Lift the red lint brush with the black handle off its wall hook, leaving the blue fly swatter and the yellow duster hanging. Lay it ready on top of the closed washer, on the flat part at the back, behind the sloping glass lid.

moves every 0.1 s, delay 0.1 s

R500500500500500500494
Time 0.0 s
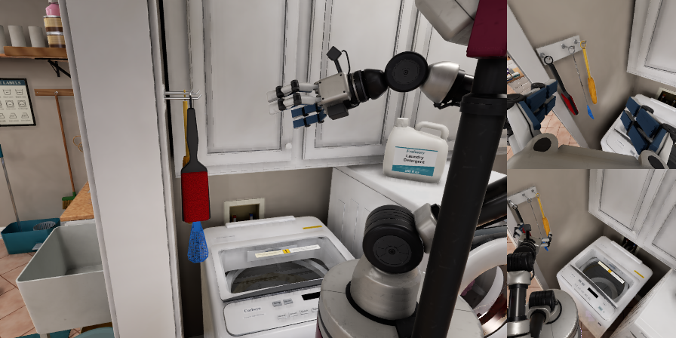C517 R516518422415535539551536578120e641527367

R498500500
R495501499501499499482
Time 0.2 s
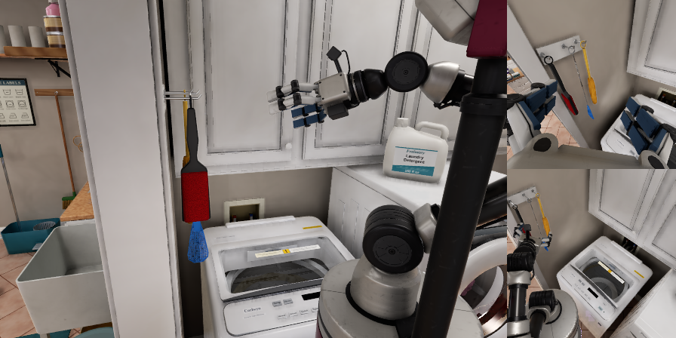C517 R516518422415535539551536578119e641527367

R490502498502498497500
R485503497503498496474
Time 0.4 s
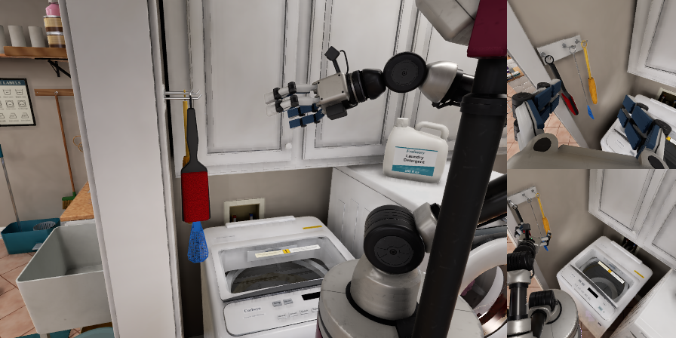C517 R515518422415536538550534579107e641526369

R481504496504498496500
R477505495505498496473
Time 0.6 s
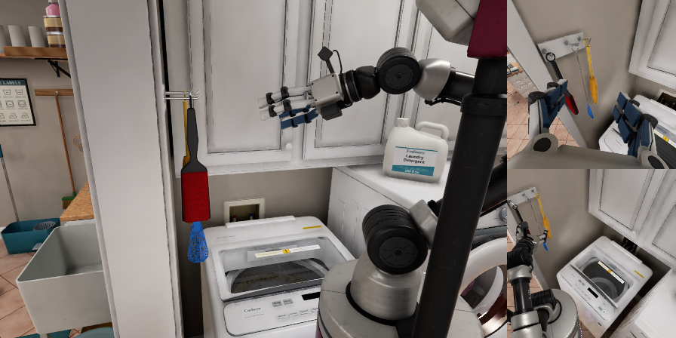C517 R511519421415538538550531581089e642523380

R474506491506499497500
R472507488508500497464
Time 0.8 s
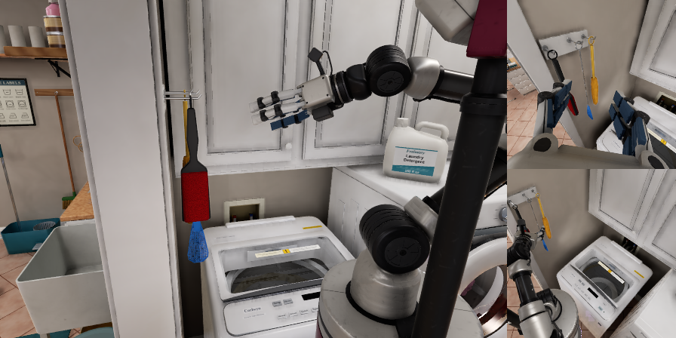C517 R506520420416539538550526583077e640520390

R470508486509501498500
R468509484511503499475
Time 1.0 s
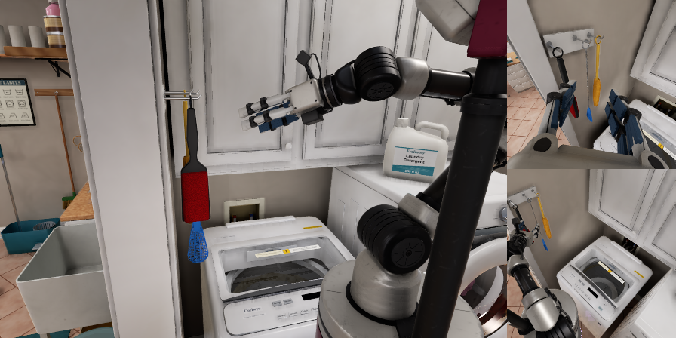C517 R500522417417538540550520584061e635515402

R466511479513505501500
R465512475514506503500
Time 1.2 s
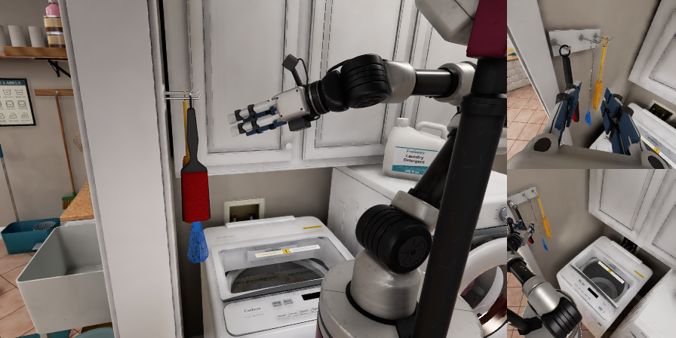C517 R494524413418535546553513584043e626509410

R470511475513506504500
R476509479511505504500
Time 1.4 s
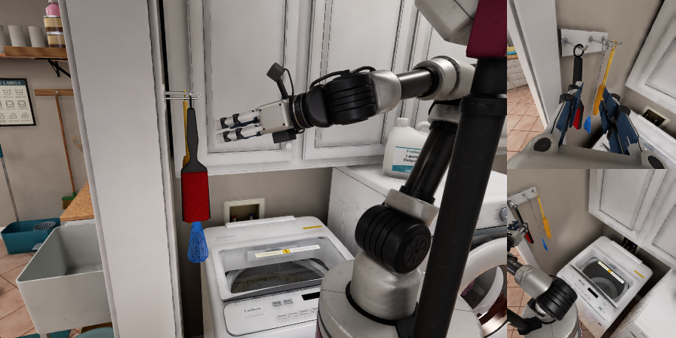C517 R486527408420528553556506583040e614503413

R484506485508503504500
R490504491505502503500
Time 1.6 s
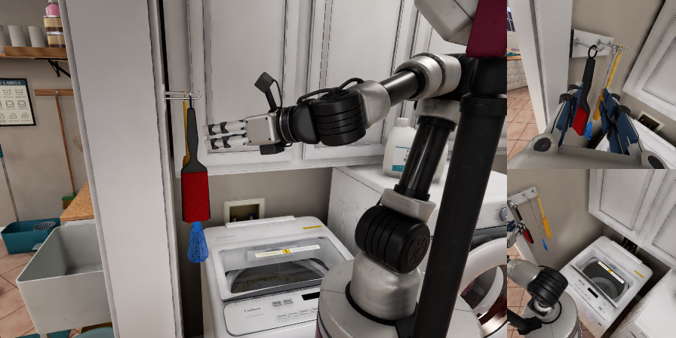C517 R483528404421523556558502581040e603498411

R495503496503501502500
hold
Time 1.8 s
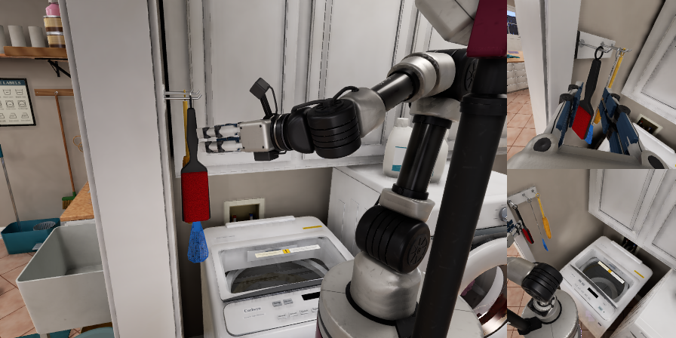C517 R480529401421518559560500580040e597497408

R500500500
hold
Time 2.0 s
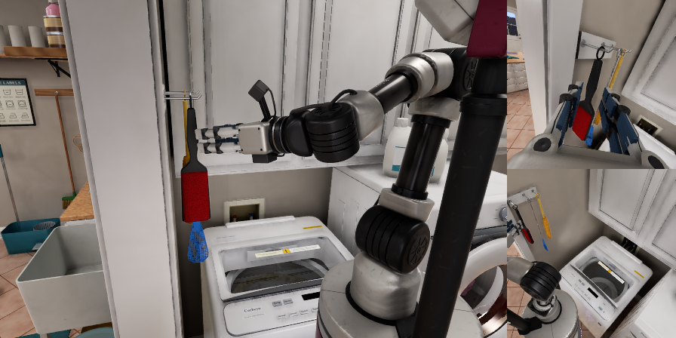C517 R480529401421517559560500580040e596496408

hold
R497501502
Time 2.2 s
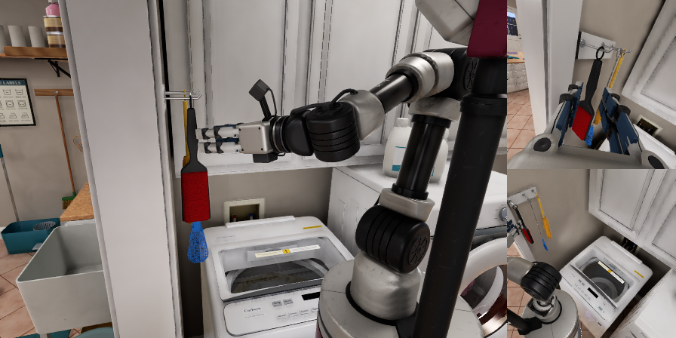C517 R480529401421517559560500580040e596496408

R493502505
R488503509
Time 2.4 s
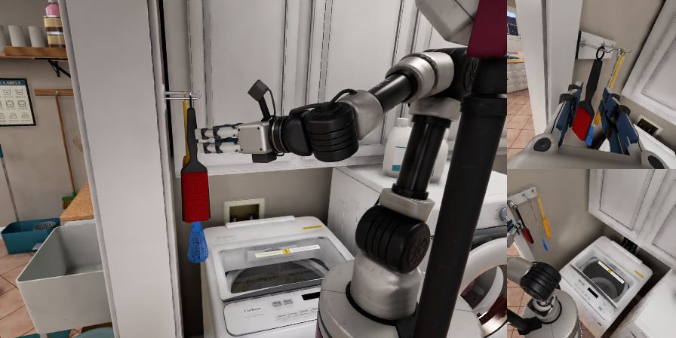C517 R479529402421517559560500580040e596496407

R482504512
R480504514
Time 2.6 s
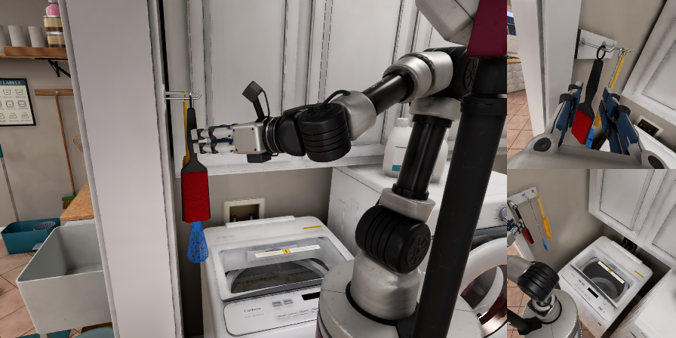C517 R476530404421517559560500580040e596496406

R482504513
R486503511
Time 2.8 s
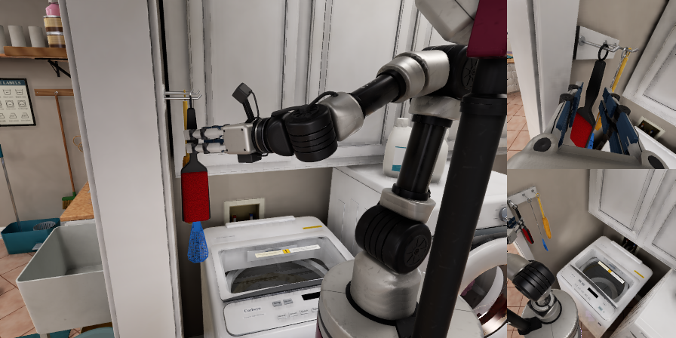C517 R472531407421517559560500580040e594495403

R490502508
R495501504
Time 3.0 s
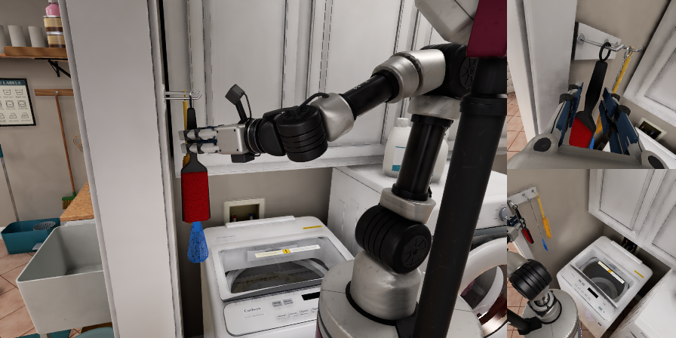C517 R469532409421517559560500580040e592495401

hold
hold
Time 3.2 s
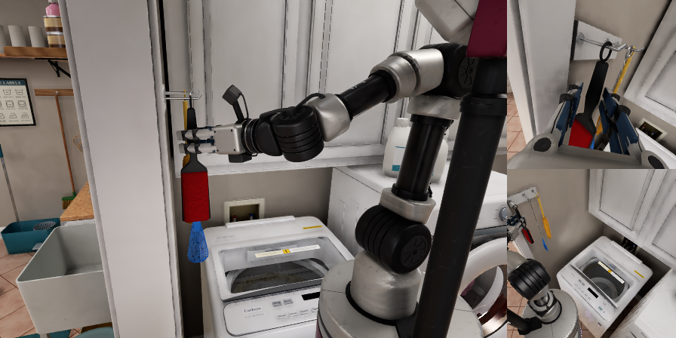C517 R468532410421517559560500580040e591494400

R500500501500500500460
hold
R500500500
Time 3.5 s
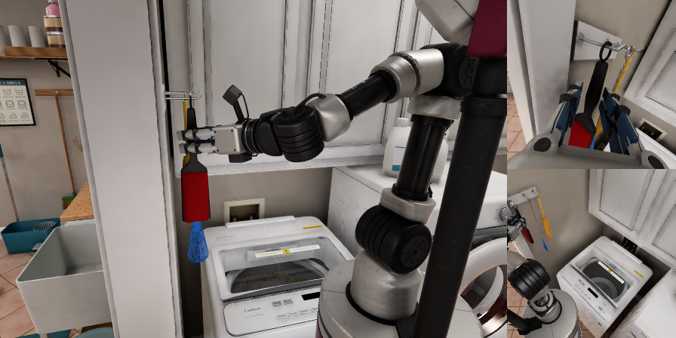C517 R468532410421517559560500580039e591494400

hold
hold
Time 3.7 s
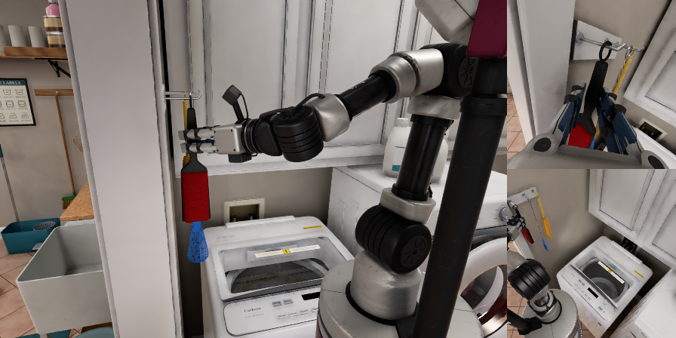C517 R468532410421517559560500580026e591494400

hold
hold
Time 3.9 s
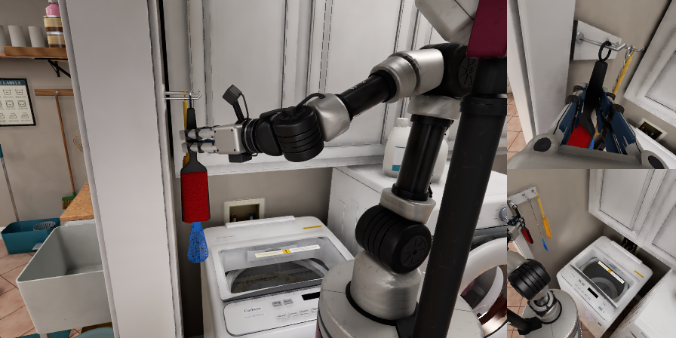C517 R468532410421517559560500580025e591494400

hold
hold
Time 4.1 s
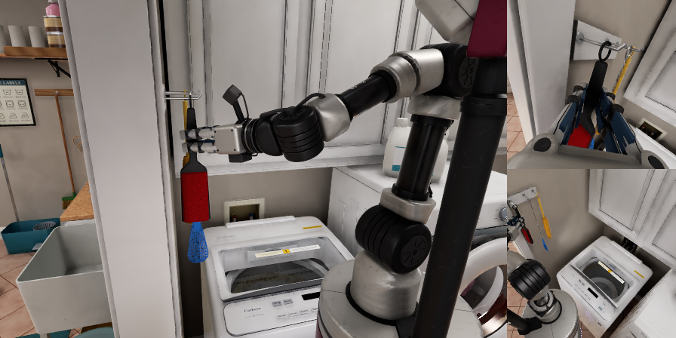C517 R468532410421517559560500580024e591494400

hold
R500496500
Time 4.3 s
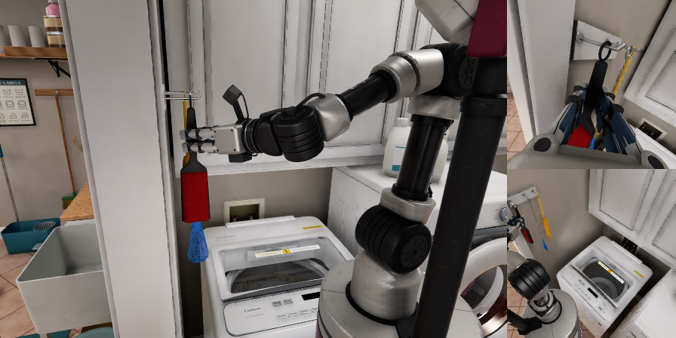C517 R468532410421517559560500580024e591494400

R501493500
R503493501
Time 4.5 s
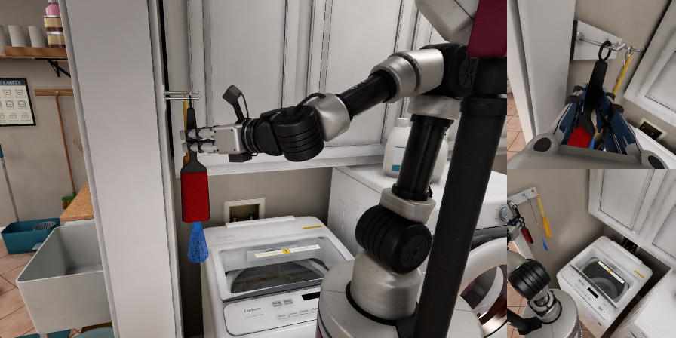C517 R468532410421518559560500580024e592494400

R507495502
R511496503
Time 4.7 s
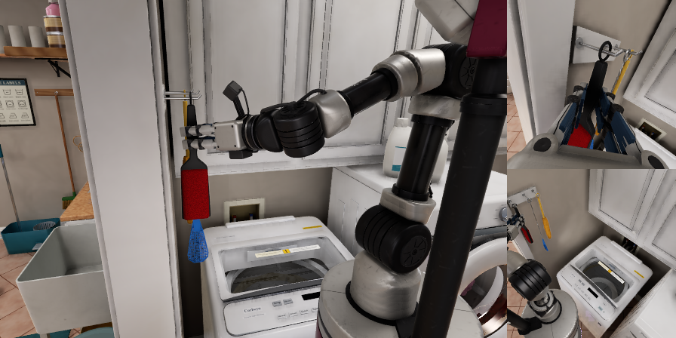C517 R469530410421518559560500580024e593495401

R515497504
R520498505
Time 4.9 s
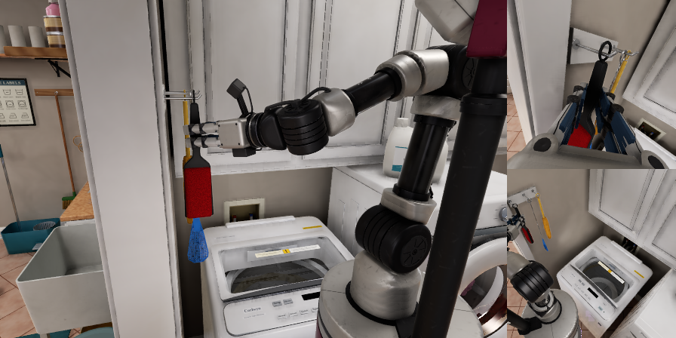C517 R471529410421517559560500580024e595495402

R522500505
R521500505
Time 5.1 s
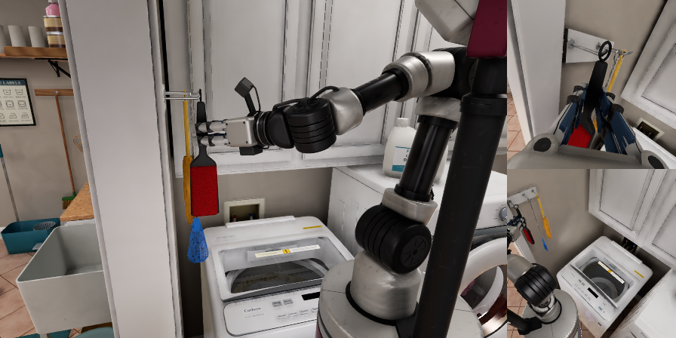C517 R475529412421517559560500580024e599496404

R517500504
R509500503
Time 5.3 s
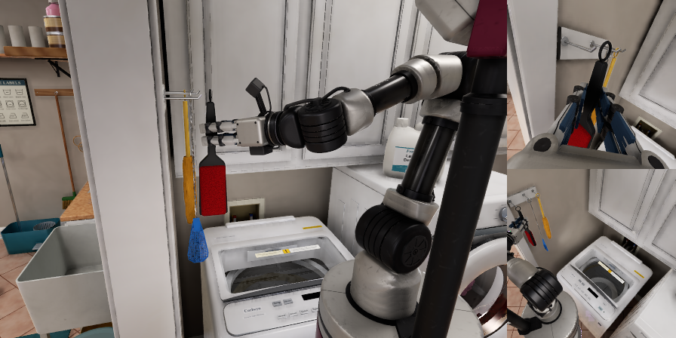C517 R479529413421517559560500580024e604498406

hold
hold
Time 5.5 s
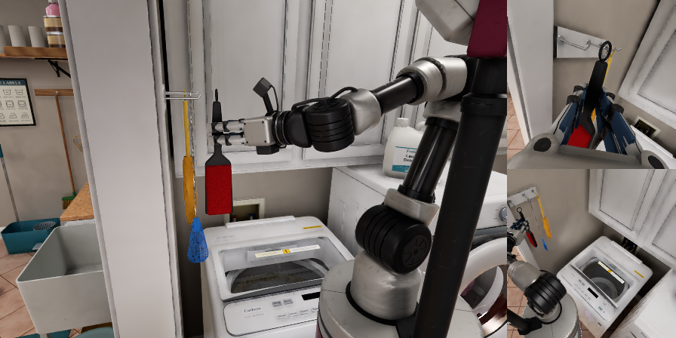C517 R482529413421517559560500580024e606499407

hold
hold
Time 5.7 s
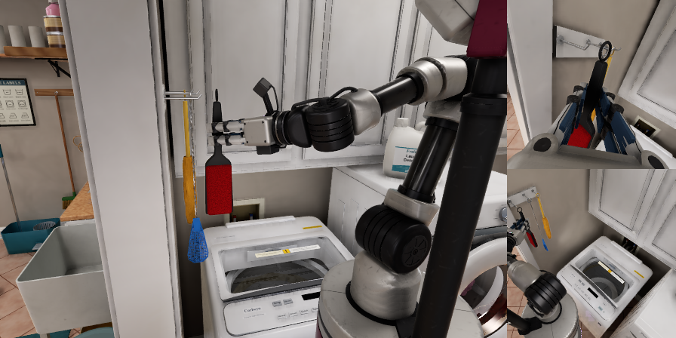C517 R482529414421517559560500580024e606499407

R501503500e500504500
R500510500e500511500
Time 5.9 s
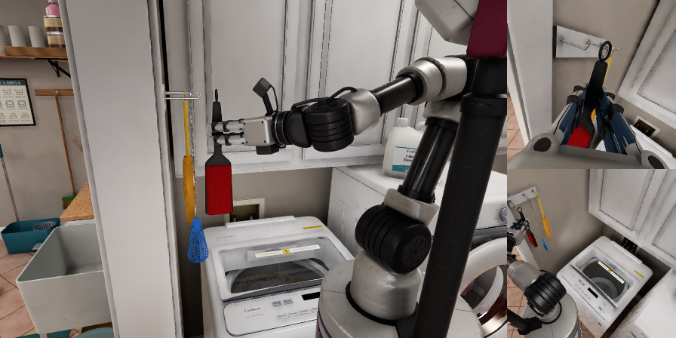C517 R482529414421517559560500580024e606499407

R500518500e500518500
R500524500e499521500
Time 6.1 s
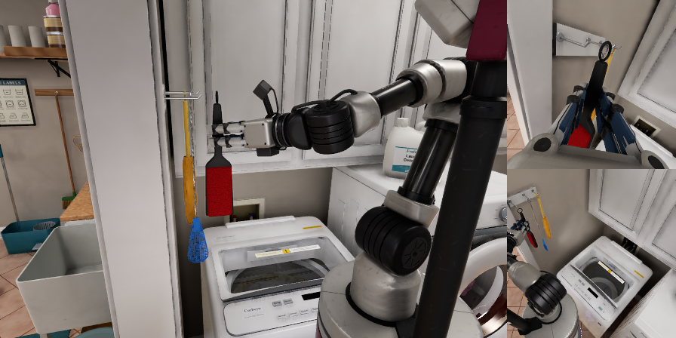C517 R482530414421517559560500580024e606501407

R500527500e499521500
R500524500e499521500
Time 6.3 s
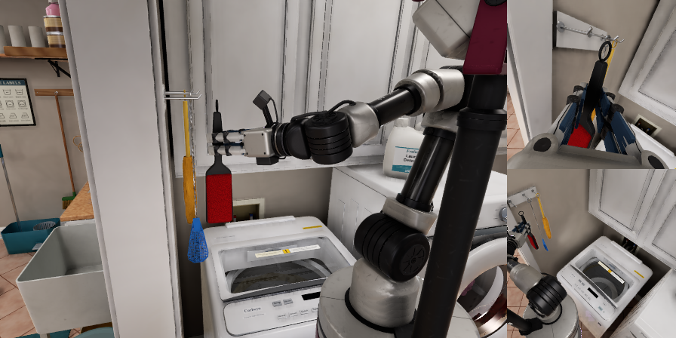C517 R482536414421517559560500580024e606505407

R500523500e500521500
R500521500e500521500
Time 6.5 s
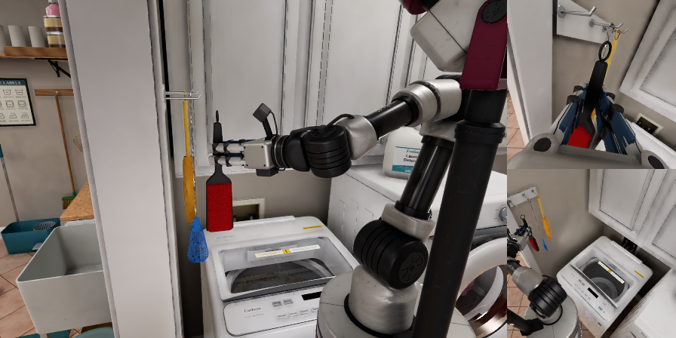C517 R482541414421517559560500580024e606510407

R500521500e500521500
R500519500e500521500
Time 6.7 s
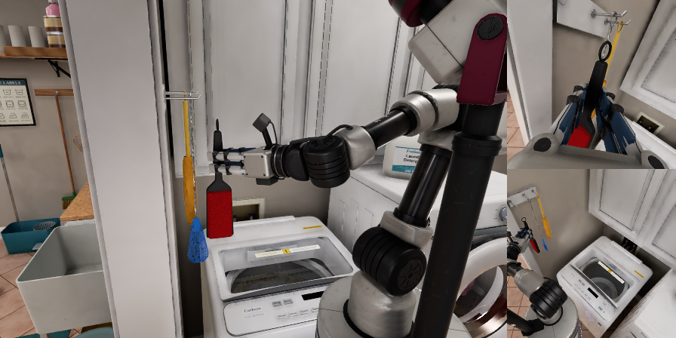C517 R482546414421517559560500580024e606514407

R500519500e500521500
R500520500e500521500
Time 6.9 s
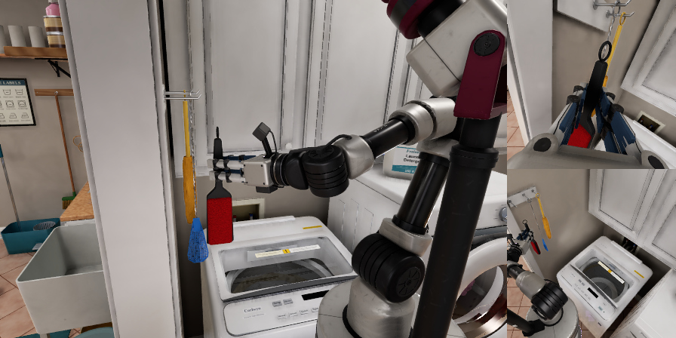C517 R482550414421517559560500580024e606518407

R500521500e500521500
R500518500e501522501
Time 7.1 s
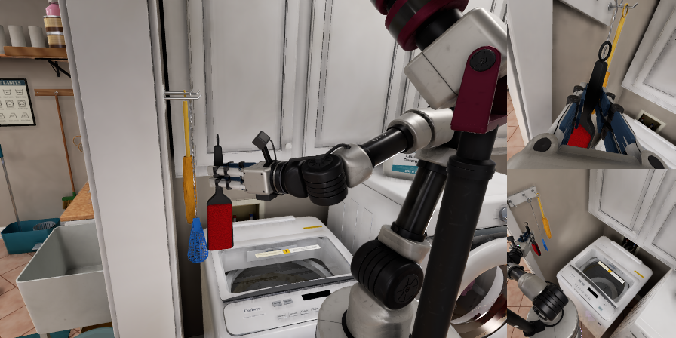C517 R482554414421517559560500580024e606523407

R500511500e502519501
hold
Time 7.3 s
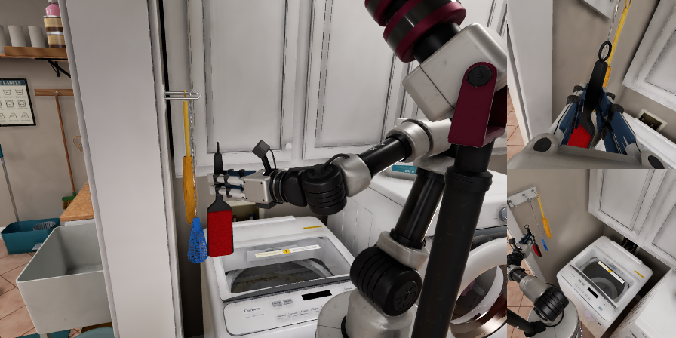C517 R482558414421517559560500580024e606527407

hold
R500500499
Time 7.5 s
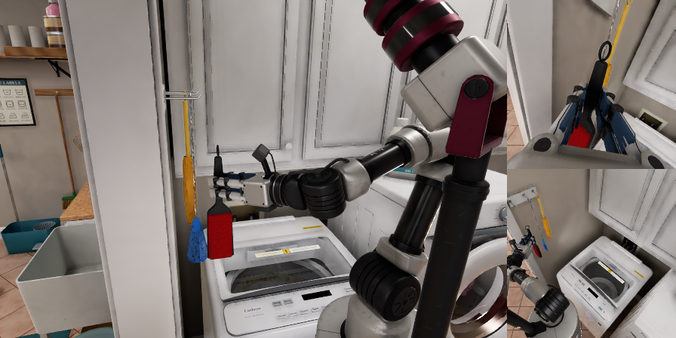C517 R482559414421517559560500580024e606530407

hold
R500501500
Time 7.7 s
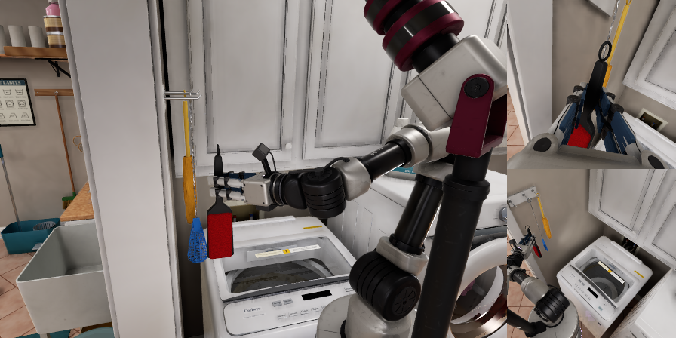C517 R482559413421517559560500580024e606530407

R501502502
R501505508498503500500
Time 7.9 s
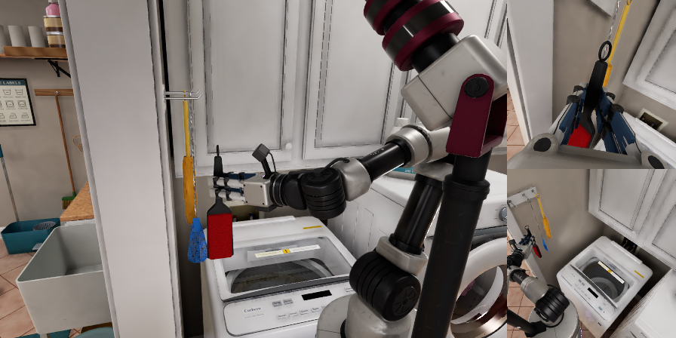C517 R482559413421517559560500580024e606530407

R502509516495506500500
R504514525493509499500
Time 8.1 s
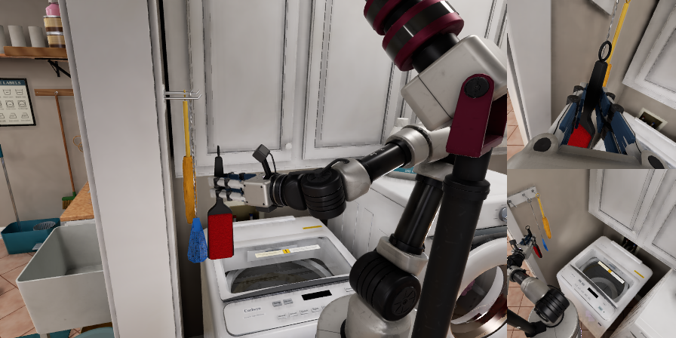C517 R482560415422518560561501579024e606530407

R506518533491512499500
R507522540489515499500
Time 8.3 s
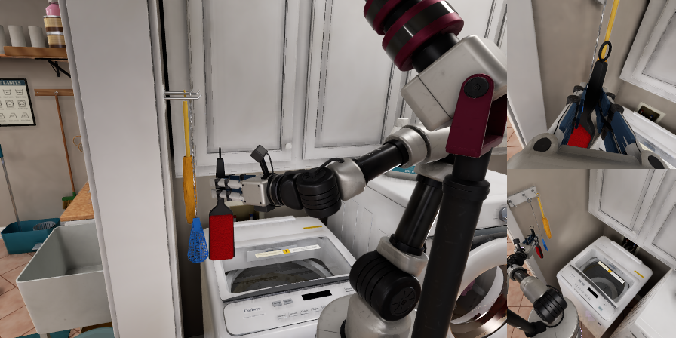C517 R482563420426521563566504575024e606529404

R507524542489516499500
R507525543489517500500
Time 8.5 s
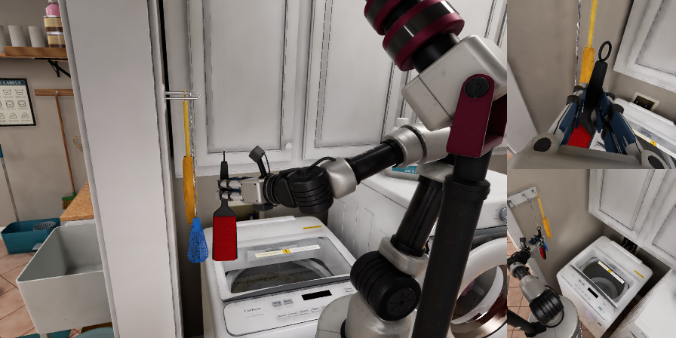C517 R484568428433527569573509568024e604529401

R508524543489517500500
R509525544488517500500
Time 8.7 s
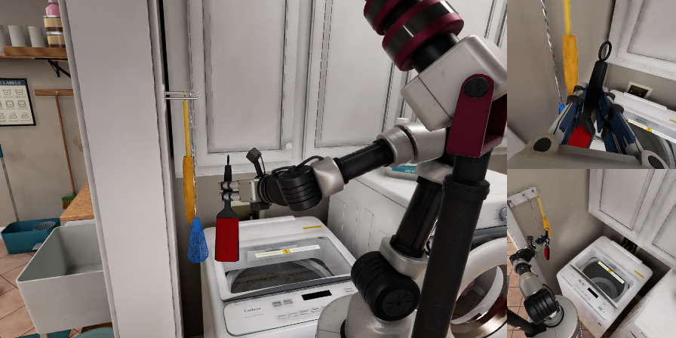C517 R485573437441533574581514558024e601527397

R509525544488516501500
R509526544489516502500
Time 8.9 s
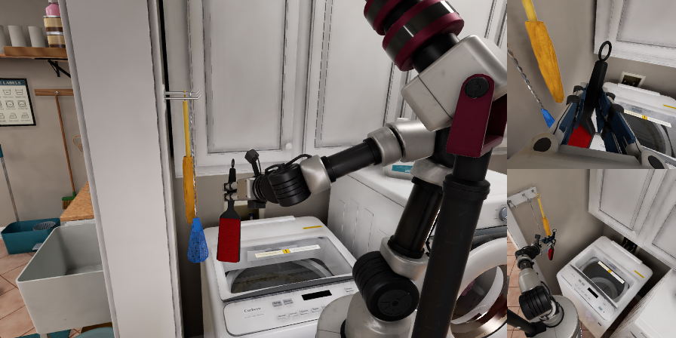C517 R487578447451540577587518546024e596526394

R509526545489516502500
R510527546489516502500
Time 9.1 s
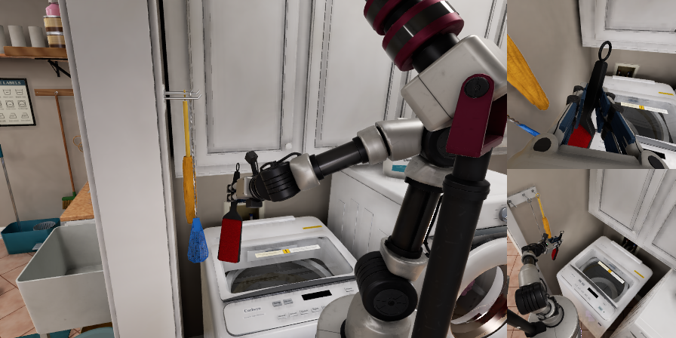C517 R488583456459546579591523534024e590525392

R510527547489516503500
R511528547489516503500
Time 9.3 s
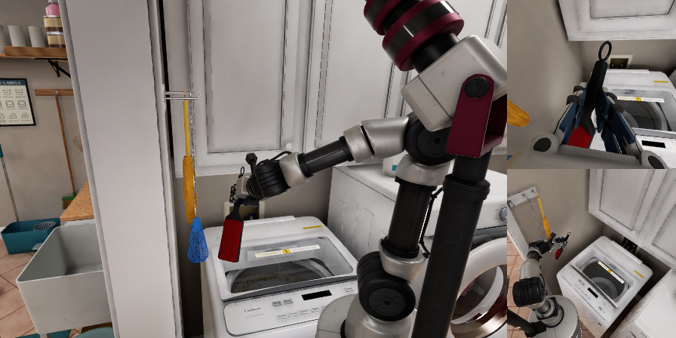C517 R490589466468552579594526521024e583524393

R511529548489516504500
R511529548489515505500
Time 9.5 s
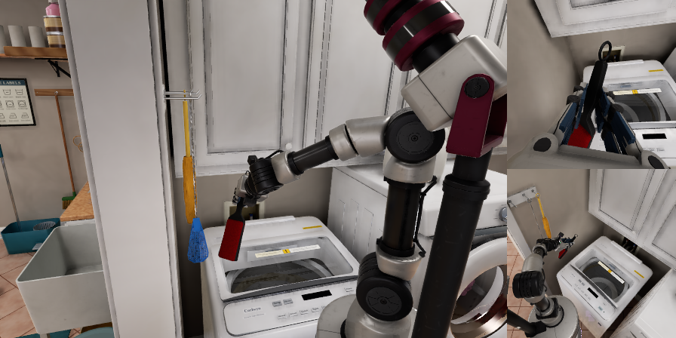C517 R492595476476558578595530507024e576524395

R512529548490514505500
R513529548491513506500
